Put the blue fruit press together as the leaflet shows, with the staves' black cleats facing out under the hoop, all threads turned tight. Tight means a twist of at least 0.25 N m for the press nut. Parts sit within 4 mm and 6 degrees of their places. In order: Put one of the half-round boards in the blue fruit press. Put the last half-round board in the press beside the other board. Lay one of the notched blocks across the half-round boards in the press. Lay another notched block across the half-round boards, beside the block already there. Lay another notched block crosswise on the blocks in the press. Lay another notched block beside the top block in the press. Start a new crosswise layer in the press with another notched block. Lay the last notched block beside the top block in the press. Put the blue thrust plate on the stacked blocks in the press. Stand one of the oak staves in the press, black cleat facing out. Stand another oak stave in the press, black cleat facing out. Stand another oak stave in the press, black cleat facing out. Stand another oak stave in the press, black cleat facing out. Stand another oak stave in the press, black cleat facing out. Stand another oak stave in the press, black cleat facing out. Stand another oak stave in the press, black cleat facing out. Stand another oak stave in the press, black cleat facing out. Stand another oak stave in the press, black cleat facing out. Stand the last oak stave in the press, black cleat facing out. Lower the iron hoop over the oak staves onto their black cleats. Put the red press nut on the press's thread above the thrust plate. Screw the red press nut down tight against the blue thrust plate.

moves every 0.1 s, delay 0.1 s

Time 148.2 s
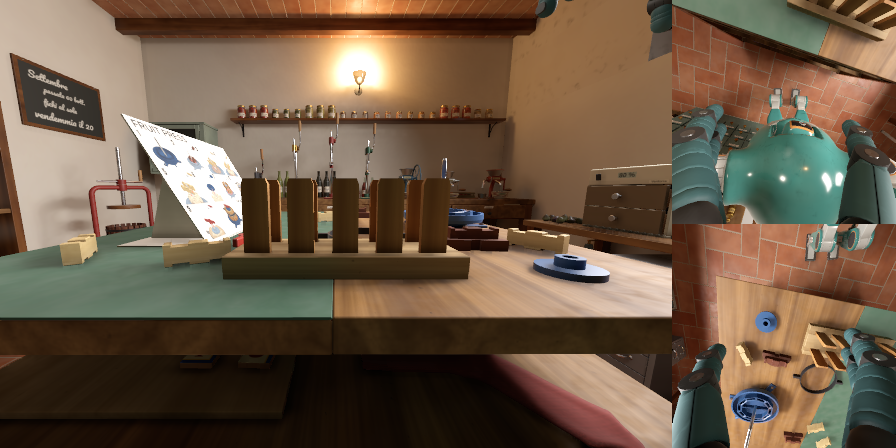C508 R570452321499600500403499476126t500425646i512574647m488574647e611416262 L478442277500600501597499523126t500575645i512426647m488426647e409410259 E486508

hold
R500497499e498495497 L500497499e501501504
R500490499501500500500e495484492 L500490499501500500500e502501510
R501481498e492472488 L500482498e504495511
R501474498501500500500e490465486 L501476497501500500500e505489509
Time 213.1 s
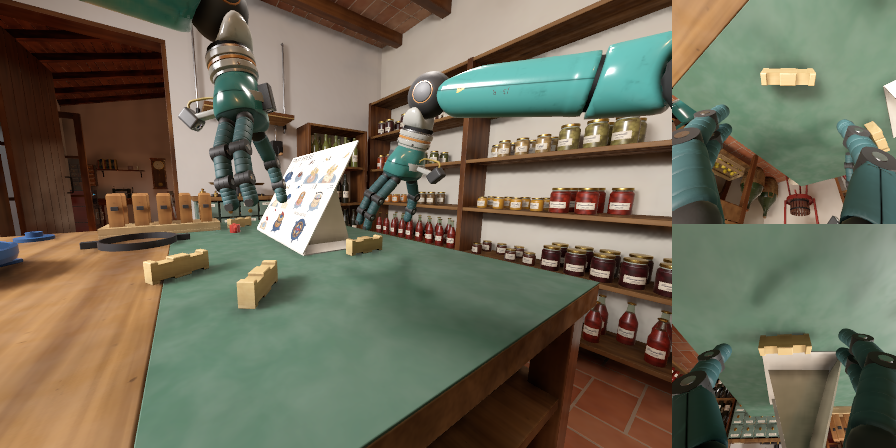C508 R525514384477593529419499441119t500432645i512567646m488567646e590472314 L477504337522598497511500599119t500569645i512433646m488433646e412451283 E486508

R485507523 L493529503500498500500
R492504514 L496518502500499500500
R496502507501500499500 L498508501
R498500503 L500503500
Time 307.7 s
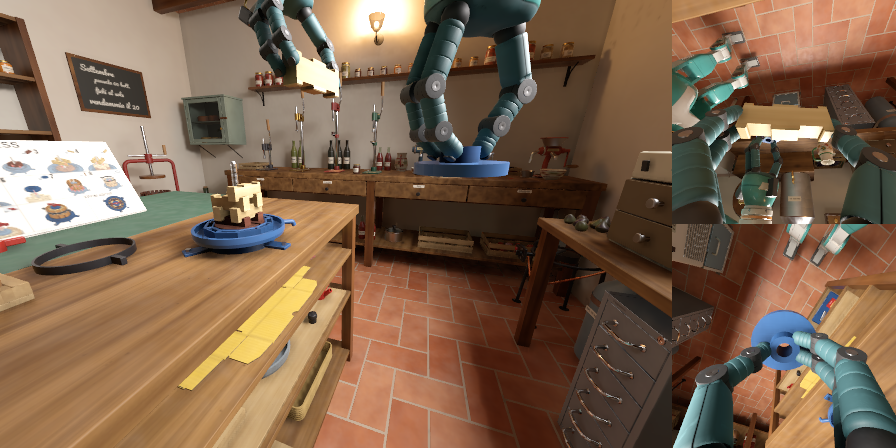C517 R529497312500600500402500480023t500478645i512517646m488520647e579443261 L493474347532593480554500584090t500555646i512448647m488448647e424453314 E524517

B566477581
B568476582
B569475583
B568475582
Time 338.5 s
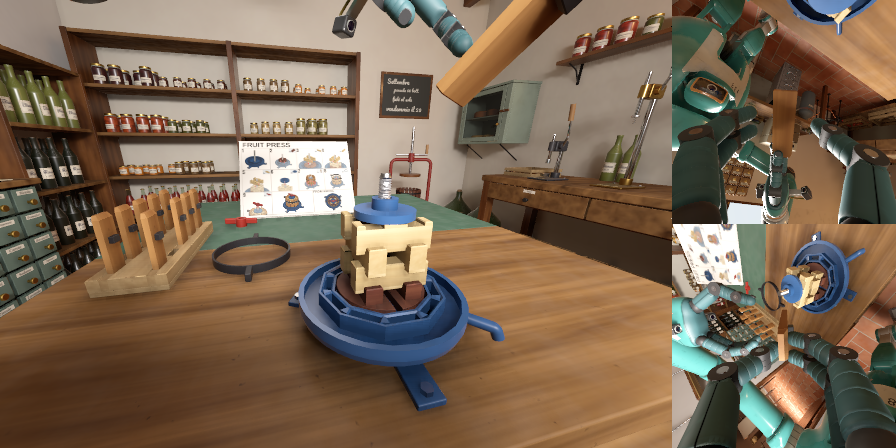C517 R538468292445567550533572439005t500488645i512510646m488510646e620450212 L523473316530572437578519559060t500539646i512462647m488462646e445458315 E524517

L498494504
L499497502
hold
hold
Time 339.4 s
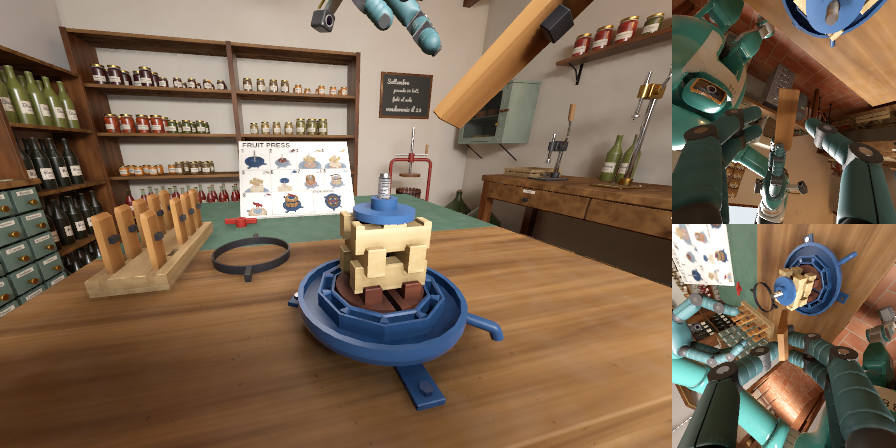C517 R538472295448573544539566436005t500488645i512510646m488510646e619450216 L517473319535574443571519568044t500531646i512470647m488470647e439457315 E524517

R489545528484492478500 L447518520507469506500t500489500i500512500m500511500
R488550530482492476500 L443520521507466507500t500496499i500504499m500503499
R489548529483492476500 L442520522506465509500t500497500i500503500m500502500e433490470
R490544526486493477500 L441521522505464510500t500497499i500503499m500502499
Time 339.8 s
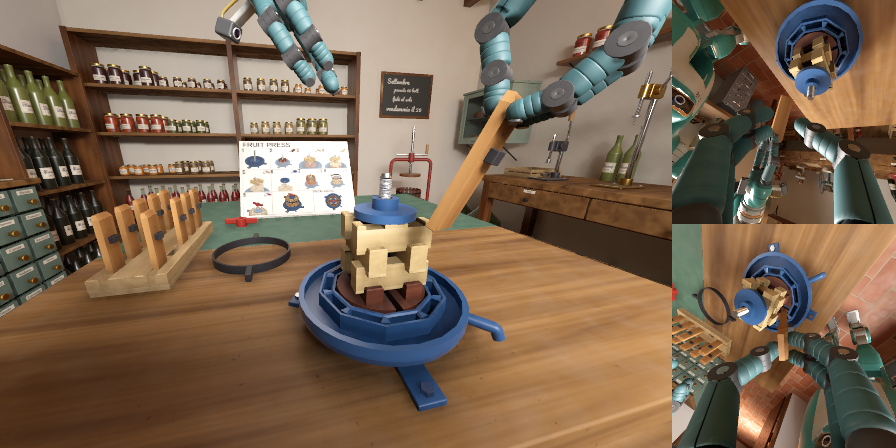C517 R534493306472594518563532429005t500488645i512510646m488510646e604450239 L494481329549583472529515594024t500521645i512480646m488479646e409457310 E524517

R491536521489494481500 L442520522504464510500t500491497i500507498m500507498
R493528517492495485500 L443520522502464511500t500499500i500501500m500500501
R495519513495497490500 L443521523501464511500t500495499i500504499m500503500
R497512508497499494500 L444521523500465511500t500503502i500499501m500500501
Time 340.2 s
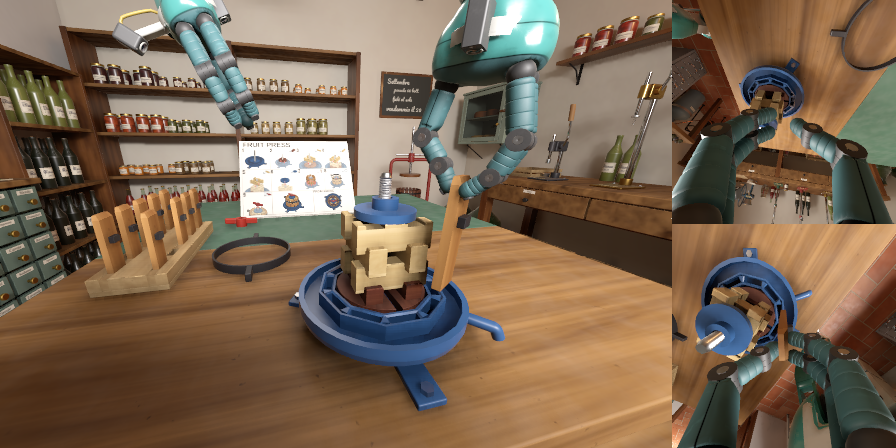C517 R531507315497600501574503433005t500488645i512510646m488510646e583452257 L469491340542591502474511596016t500516644i512484646m488482646e387452295 E524517

R499506504499499497500 L444521524498464511500t500498500i500502500m500502500
L444520524496464511500t500503501i500499501m500500501
R500500500500500499500 L443521524495464510500
R500500500 L443521525494464509500
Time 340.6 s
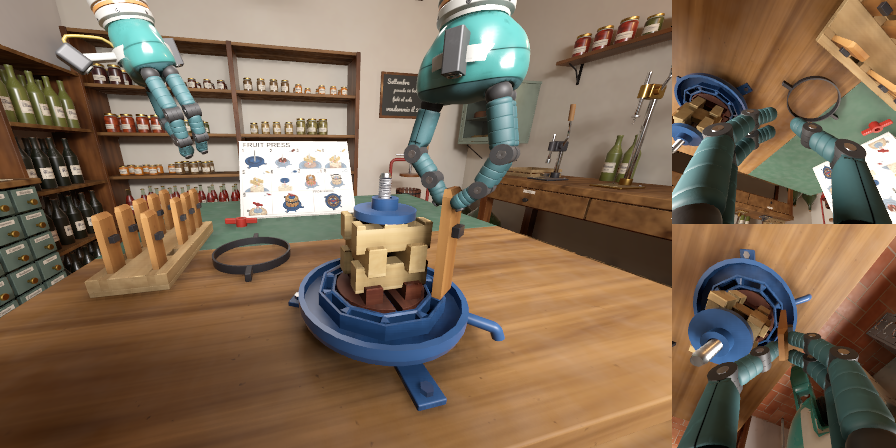C517 R530510316501600499575499434005t500488645i512510646m488510646e578453260 L444500351523596516427506568016t500516645i512484646m488483647e380451288 E524517

L443521525493464509500
L444520525492465508500i500499500
L448519524492467506500e509506512
L452518522492469505500e512506514
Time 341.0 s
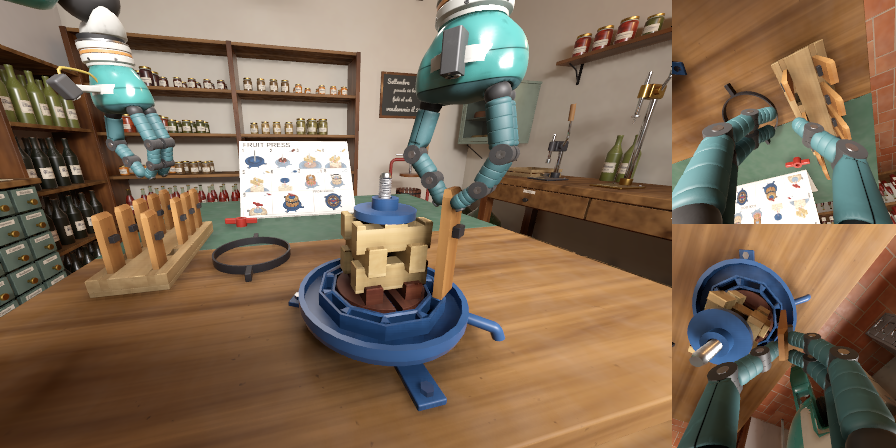C517 R530510316502600499575498433005t500488645i512510646m488510646e577453260 L418509362504599511402501520018t500518645i512483647m488483647e380454289 E524517

L460515518494475503500
L467512515495480502500
L477508510496485502500
L486505507498491501500
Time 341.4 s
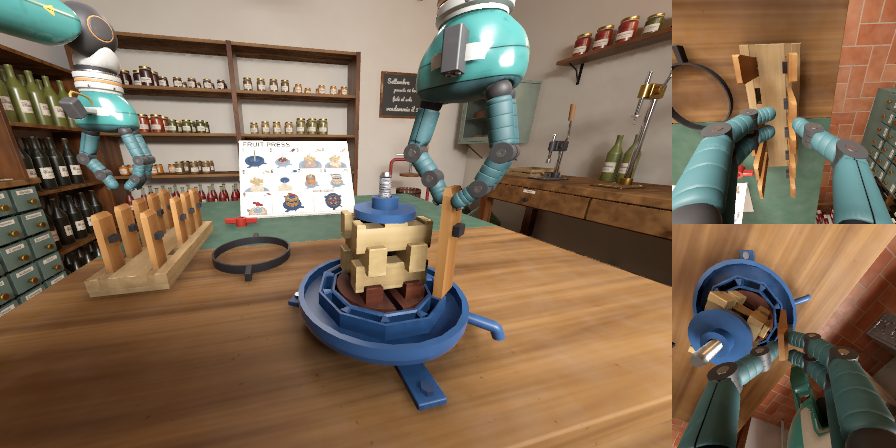C517 R530509316502600499575498433005t500488645i512510646m488510646e578453260 L401515370497600501401498484018t500518645i512483647m488483647e385457295 E524517

L493503504499496501500
hold
L500500500500500500500
hold
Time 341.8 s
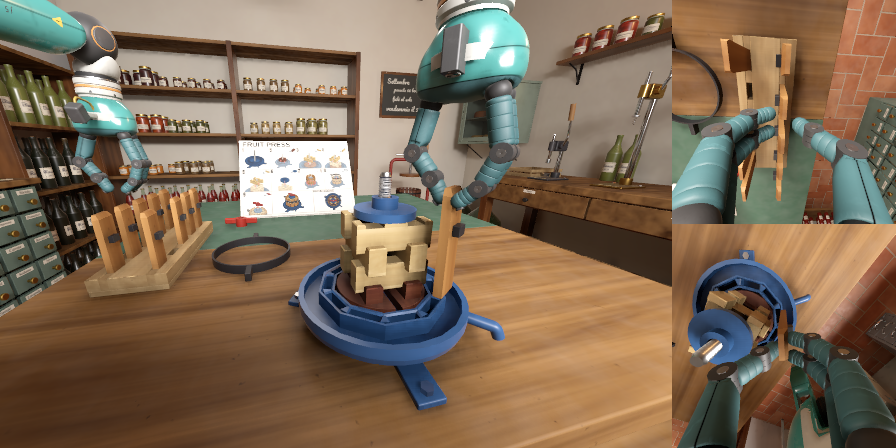C517 R530509316502600499575498433005t500488645i512510646m488510646e578453260 L399516371496600499402496478018t500518645i512483647m488483647e387459298 E524517

hold
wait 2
R496503502501499501500 L501504500501500500500
R493506504502498501500 L501509499
R495510503501498500500 L500517499
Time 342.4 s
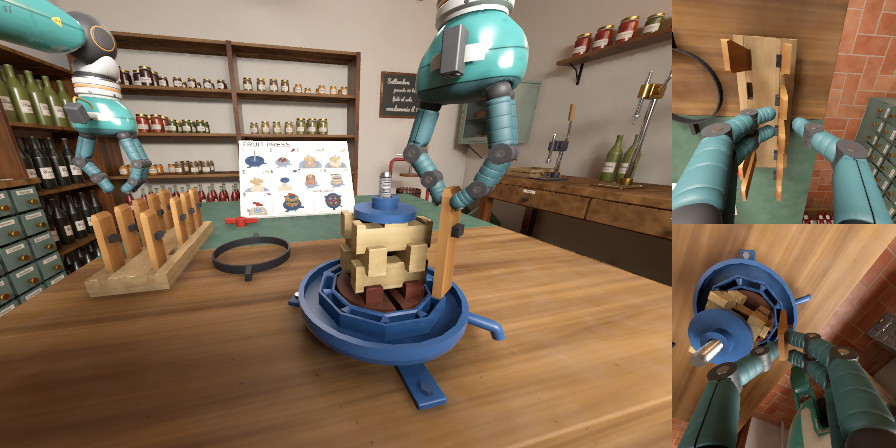C517 R529510317501600499575499434005t500488645i512510646m488510646e577453260 L399517371497600500402497478018t500518645i512483647m488483647e387459297 E524517

R498513501 L500522500
R500515500501500501500 L500519500
R501514499502500503500e508504497 L500513500
R502512498505500506500
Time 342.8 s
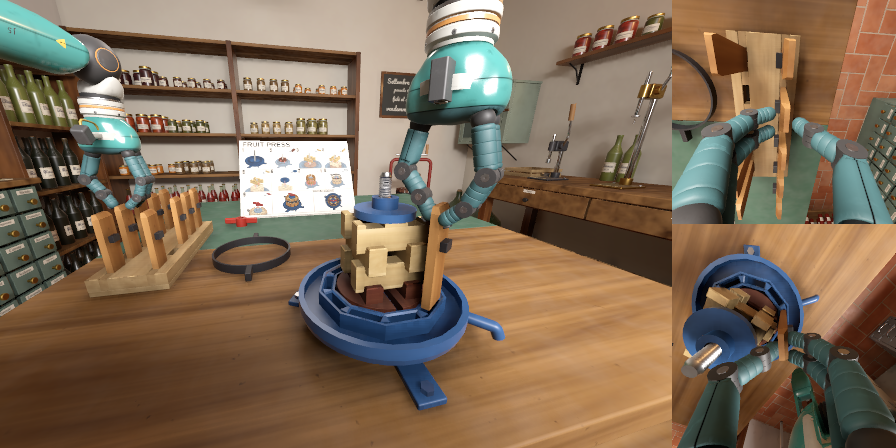C517 R528515318500600501576500435005t500488645i512510646m488510646e577456261 L399525371497600500402497478018t500518645i512483647m488483647e386461297 E524517

R502510497507500508500 L500502500
R502507498505500506500
hold
hold
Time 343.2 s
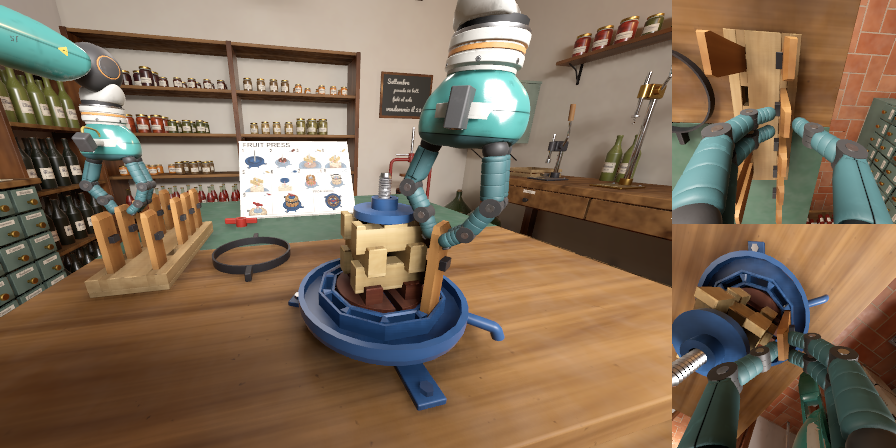C517 R529520317492599508576512435005t500488645i512510646m488510646e584458258 L399527371497600500402497478018t500518645i512483647m488483647e386462297 E524517

R499500500
hold
hold
Rt500507497i500494498m500494498 Lt500496500i500505500m500506499
R500499500t500499500i500499500m500499500
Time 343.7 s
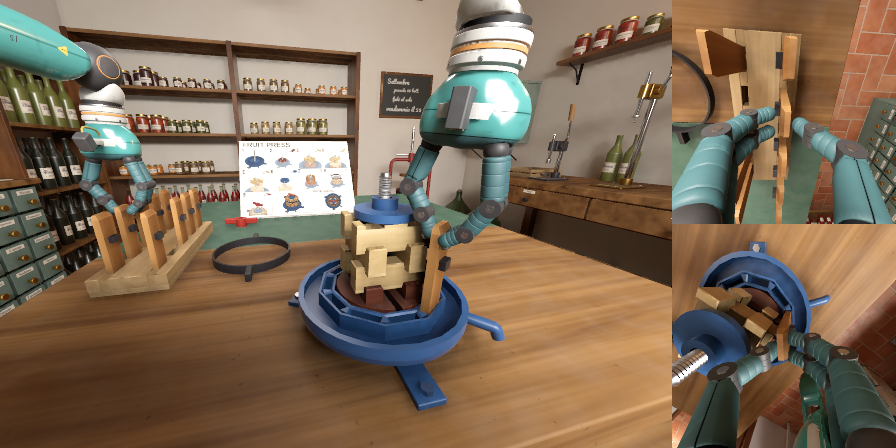C517 R529520317491599508575512436005t500488645i512510646m488510646e585458258 L399527371497600500402497478018t500518645i512483647m488483647e386462297 E524517

R501499499t500499500i500502500m500502500 L500501500t500496500i500505500m500506500
R502499498t500498500i500503500m500503500 Lt500496500i500505500m500505500
R502499499t500497500i500504500m500504500 Lt500496500i500505500m500504500
R501496500i500504500m500504500 L500499500t500501500i500502500m500501500
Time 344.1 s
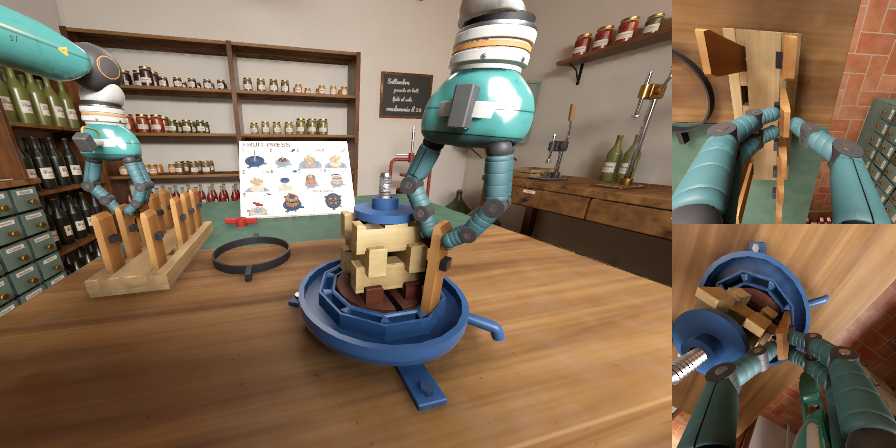C517 R529520316491599509576512436009t500486646i512512647m488512647e585458257 L399527371497600500402497478008t500514645i512488647m488489647e386462297 E524517

R500489500m500504500 L500492500t500495498i500504498m500504498
R503482498500498499500 L500484500500501500500t500489495i500507496m500508496
R516480490502490497500t500499500 L501479500t500484493i500510495m500511495
R530482481505480495500i500501500 L504478500500505500500
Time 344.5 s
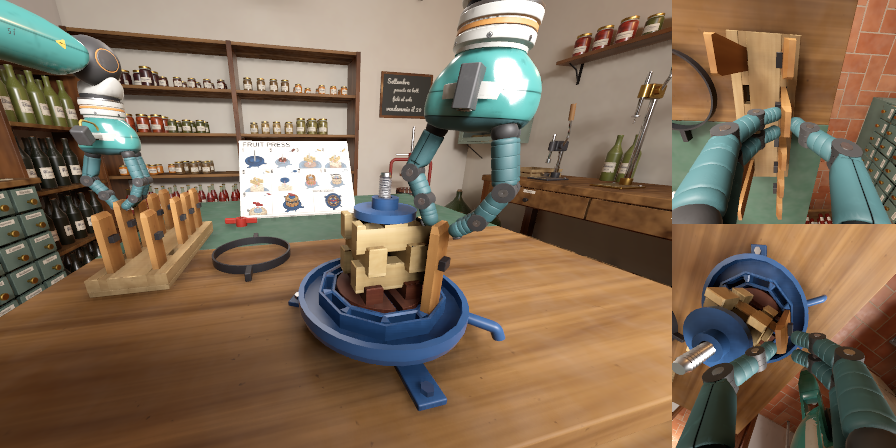C517 R531514316492599509578512438016t500483646i512516647m488516647e588454255 L399522371497600500402497479006t500513645i512490646m488490646e387460297 E524517

R545487472508471494500 L517479501500521499500i500510496m500511496
R555493465509465494500 L531483502500537499500
R559497463510463495500 L538489502500546500500
R559498463512462496500 L541493502500551499500
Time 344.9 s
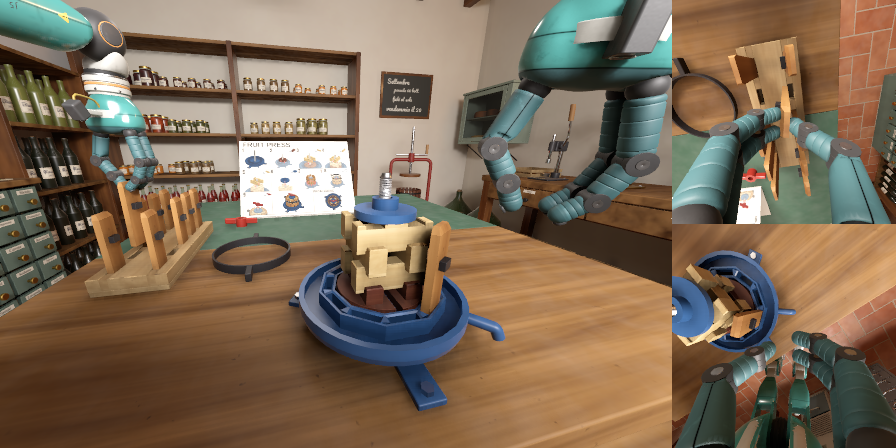C517 R548509305495598517596510473017t500482646i512517647m488517647e603453242 L406515371498600501400498508005t500512645i512490646m488490646e388458298 E524517

R555499465512464497500 L541496500499552499500
R550499468510468499500 L541497498499551499500
R542499474508473500500 L542497497500551499500
R534499479507478500500e511499451 L542497496500552499500e514498509
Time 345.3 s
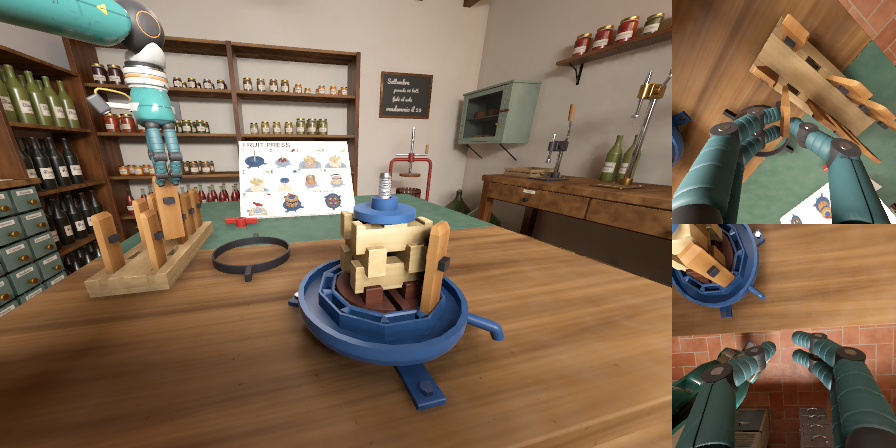C517 R571509290486594530596506526017t500482646i512517647m488517647e622456211 L424512371499600502435498576005t500512645i512490646m488490647e393459302 E524517

R524499486505484501500e505497466 L542497495499552500500
R516499491503490501500 L542497495499552500500
R508501496 L542498494499551499500
R502501499500499500500 L542499494499551499500
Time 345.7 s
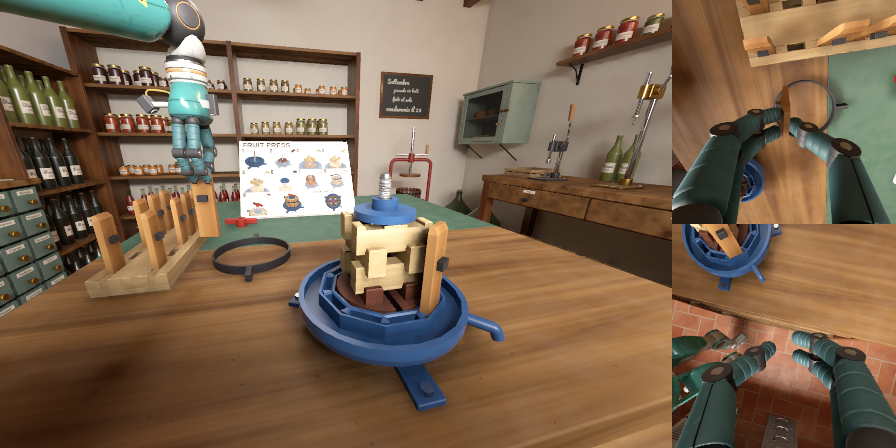C517 R583508283477591534586503550017t500482646i512517647m488517647e625456194 L445511369500600501517499599005t500512645i512490646m488490647e402459307 E524517

L543498494500552499500
L543498493500552500500
L543498493500551500500
L543498493499552500500
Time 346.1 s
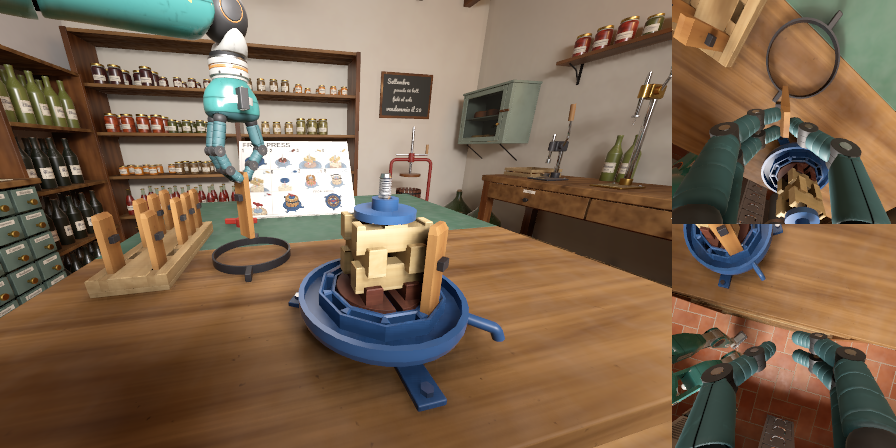C517 R583508283477591534586503551017t500482646i512517647m488517647e625456194 L464510365500600500581500558005t500512645i512490646m488490647e413461312 E524517

L542497493499552500500
L542498493500551500500
L543498493500552499500
L543498492500552499500
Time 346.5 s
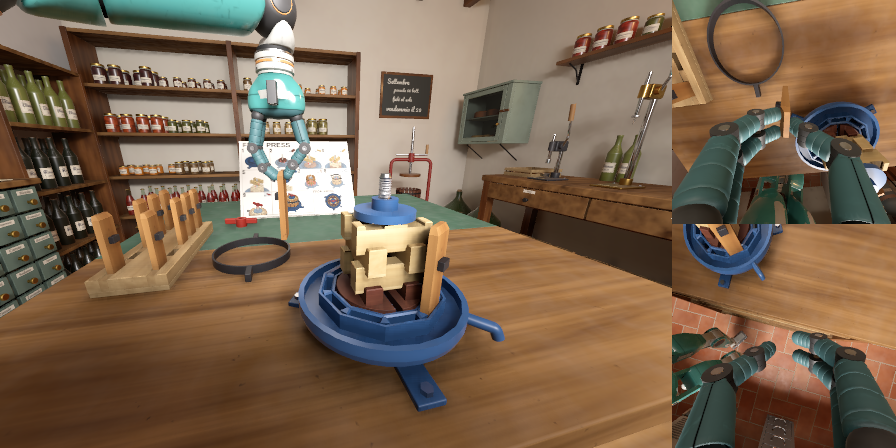C517 R583508283477591534586503551017t500482646i512517647m488517647e625456194 L480509362500600500600500494005t500512645i512490646m488490647e423461314 E524517

L543498492500551500500
L543499492500552500500
L542500492500552499500
L541500491501551499500
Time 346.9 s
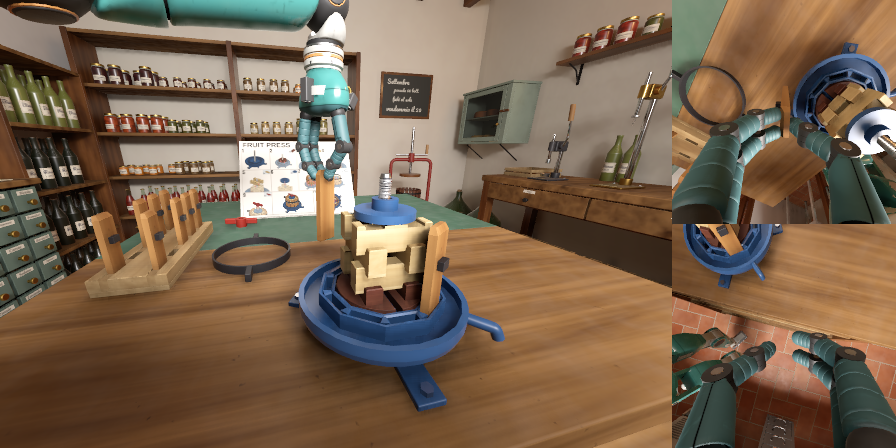C517 R583508283477591534586503551017t500482646i512517647m488517647e625456194 L501509358499600500559500419005t500512645i512490646m488490647e442462316 E524517

L539501490501549499500
L537502490500547499500
L531504491500540500500
L525504491501532500500
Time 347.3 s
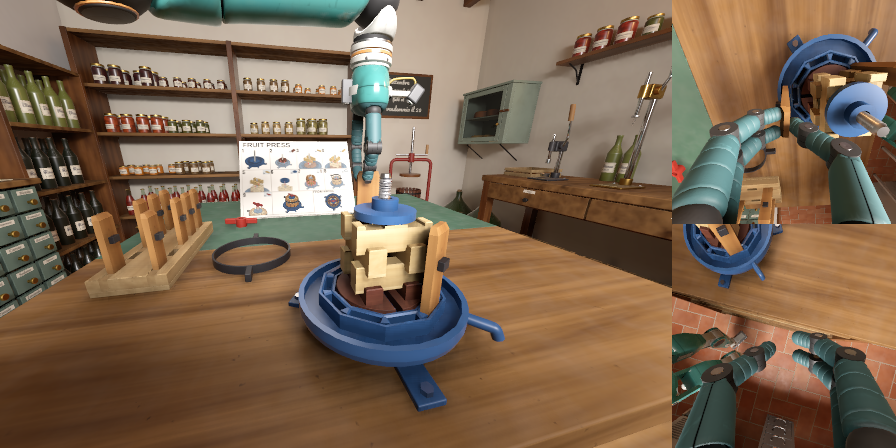C517 R583508283477591534586503551017t500482646i512517647m488517647e625456194 L516509354500600501499501400005t500512645i512490646m488490647e453462315 E524517

L516503493501523499500
L510502496500515499500
L505502498499508500500
hold
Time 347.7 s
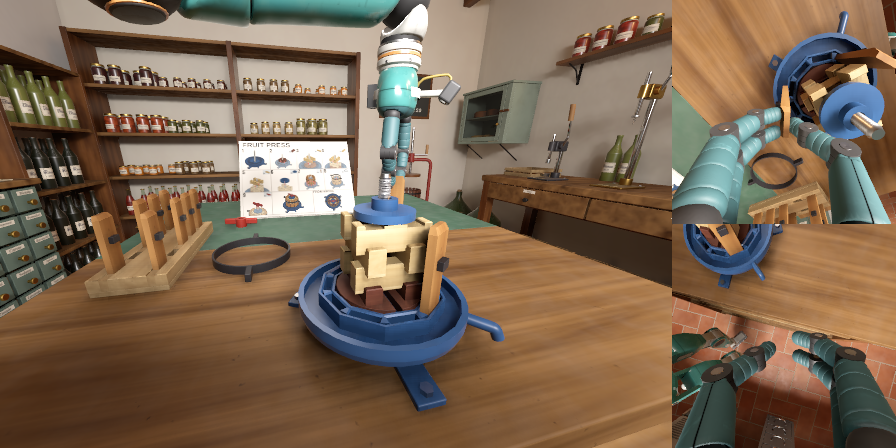C517 R583508283477591534586503551017t500482646i512517647m488517647e625456194 L524511351501600502462502408005t500512645i512490646m488490647e459463313 E524517

hold
hold
hold
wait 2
L499502493501500500500
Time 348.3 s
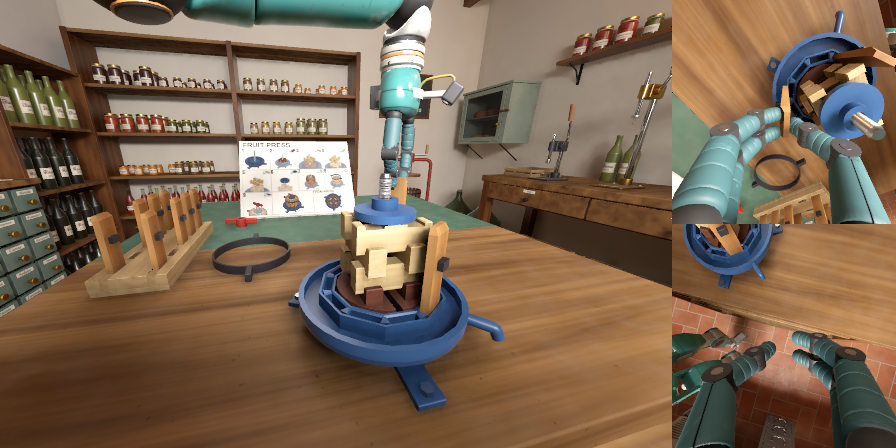C517 R583508283477591534586503551017t500482646i512517647m488517647e625456194 L525511351501600501460501408005t500512645i512490646m488490647e460463313 E524517

L497504487502500501500
L497508491
L499512497
L500514500498500500500
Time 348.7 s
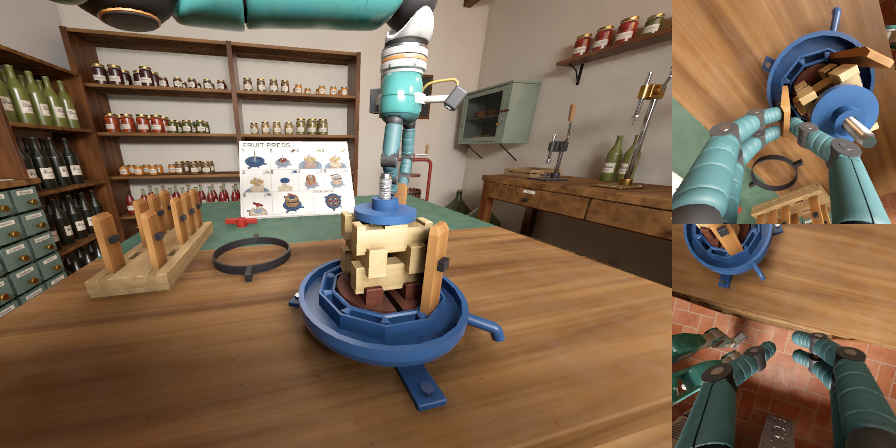C517 R583508283477591534586503551017t500482646i512517647m488517647e625456194 L524514348500600503460503408005t500512645i512490646m488490647e456464314 E524517

L501514501496500501500
L501512502493500503500
L502510502491500504500
L501506502493500503500
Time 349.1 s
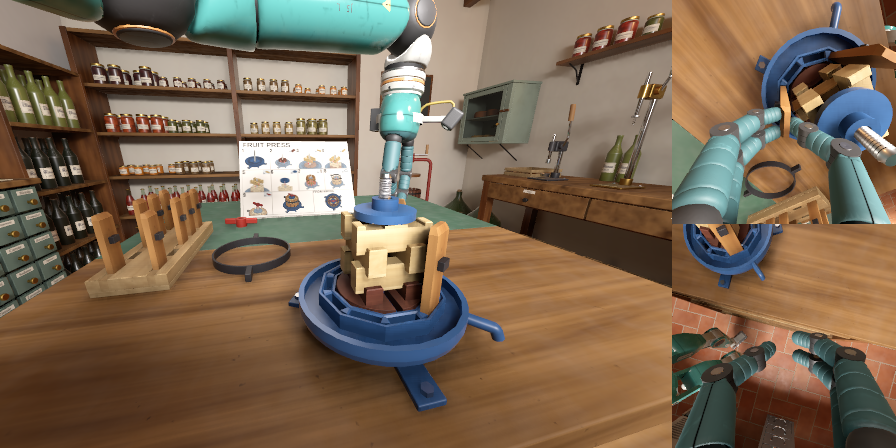C517 R583508283477591534586503551017t500482646i512517647m488517647e625456194 L524520348497600495460494409005t500512645i512490646m488490647e460467314 E524517

hold
L500500500
hold
hold
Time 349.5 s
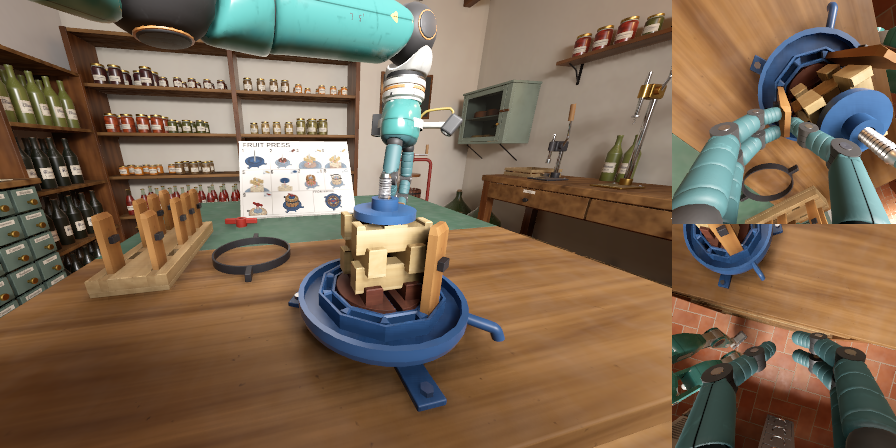C517 R583508283477591534586503551017t500482646i512517647m488517647e625456194 L524521348495599491460490409005t500512645i512490646m488490647e465468312 E524517

hold
Lt500493497i500505498m500506497
Lt500501500i500501500m500501500
L500499501t500501500i500498500m500498500
L501499502t500502500i500497500m500497500
L501498502t500503500i500496500m500496500
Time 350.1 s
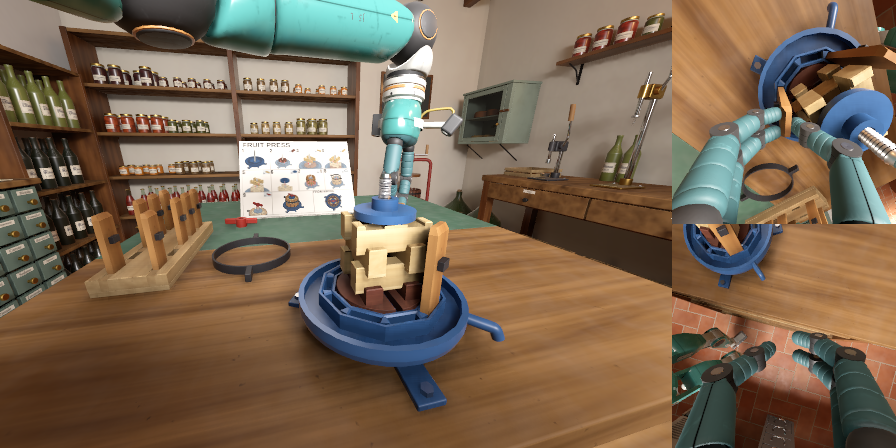C517 R583508283477591534586503551017t500482646i512517647m488517647e625456194 L524520349495599491460490409008t500514646i512489646m488490647e465468312 E524517

L500496501i500496500m500496500
L500490500m500496500
L498483500500497500500i500497500m500497500
L489482501500484500500t500501500
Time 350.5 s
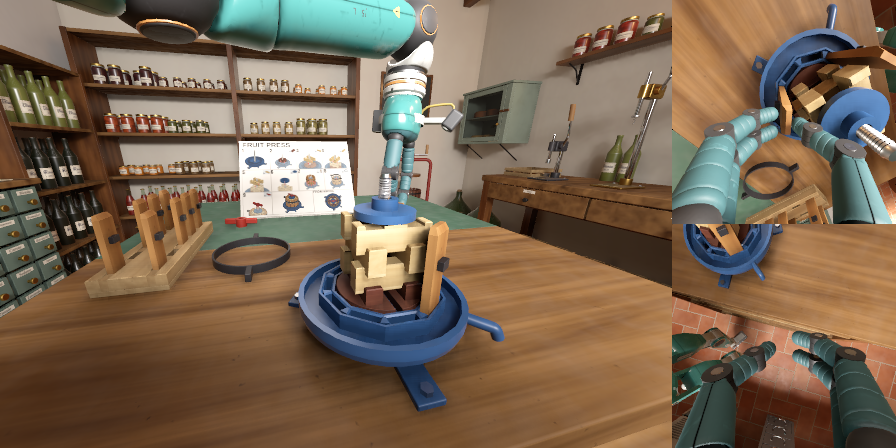C517 R583508283477591534586503551017t500482646i512517647m488517647e625456194 L525518349495599491460490409015t500517646i512485646m488485647e466466312 E524517

L478484502501469500500
L469492503501457500500
L465497503501450500500
L464501502500448501500
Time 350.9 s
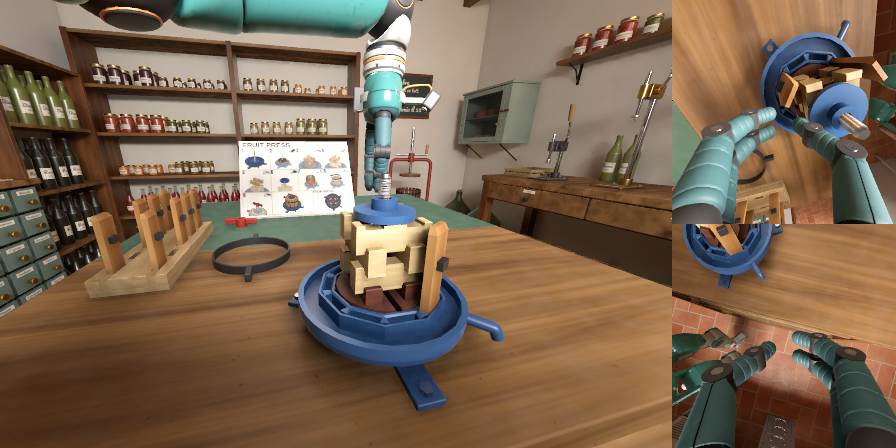C517 R583508283477591534586503551017t500482646i512517647m488517647e625456194 L516512350499600491501491400017t500518646i512483646m488483647e454464315 E524517

L464501502500447501500
L465501502501448501500
L464501503501448501500e457495497
L465501503500448501500
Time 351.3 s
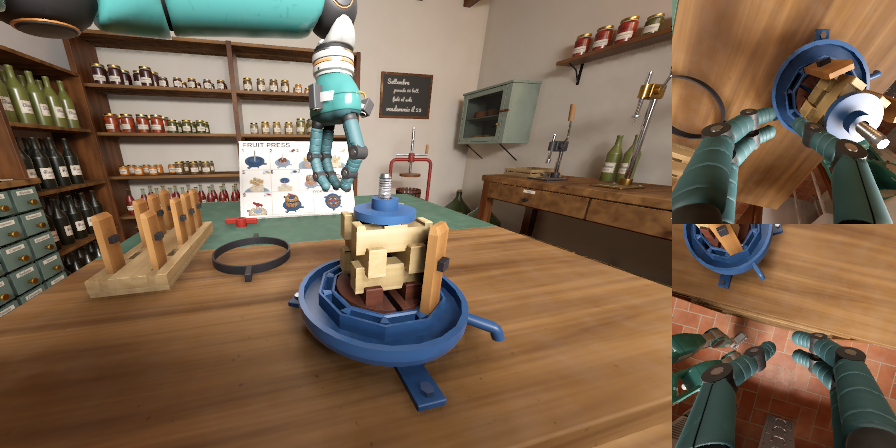C517 R583508283477591534586503551017t500482646i512517647m488517647e625456194 L501512351505600494571492430018t500518646i512483646m488483647e434464316 E524517

L465502502500447501500
L465501502501447501500
L465501502500448501500
L464502503500447501500
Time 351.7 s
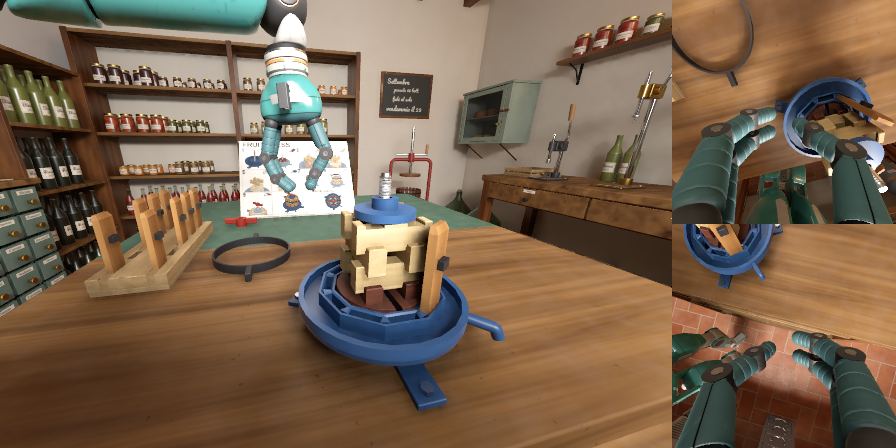C517 R583508283477591534586503551017t500482646i512517647m488517647e625455194 L485512352508600500600492501018t500518646i512483646m488483647e417462313 E524517

L465502503500447501500
L465502503500447501500
L465502502499448501500
L465502502499447501500
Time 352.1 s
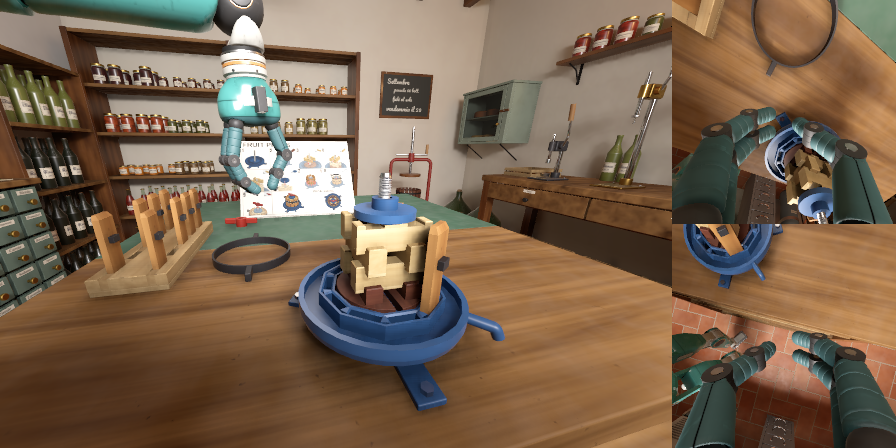C517 R583508283477591534586503551017t500482646i512517647m488517647e625455194 L470513354505600505570493571018t500518646i512483646m488483647e405460308 E524517

L465502502499447501500e482493489
L465502503500448501500e483493489
L465501503500448501500e484495489
L465502503499447501500e486497490
